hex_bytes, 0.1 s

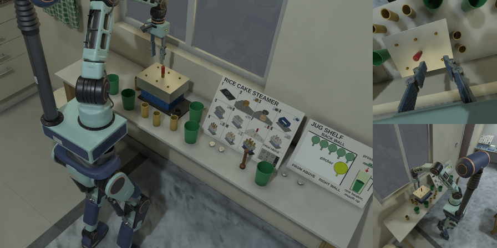R -77 1051 1609, 1 100 -1, -80 1 60, 48. Base. Camera 1308, 4 69 72, 100 -6 0

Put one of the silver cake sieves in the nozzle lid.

7AB915857800800800A7D800800800
